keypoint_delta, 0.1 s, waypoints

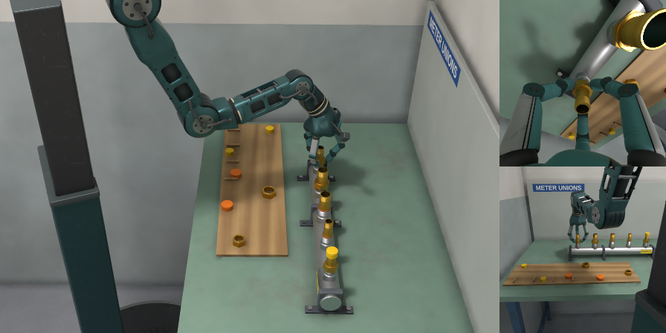R 190 1030 1424, 0 100 0, -100 0 -6, 30, tips 0 -24 152, 19 11 151, -20 12 151. Base. Camera 1960, 0 60 80, 100 0 0

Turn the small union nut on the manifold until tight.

R500500500482501479517500521t500501500i499499500m501499500 B501500500
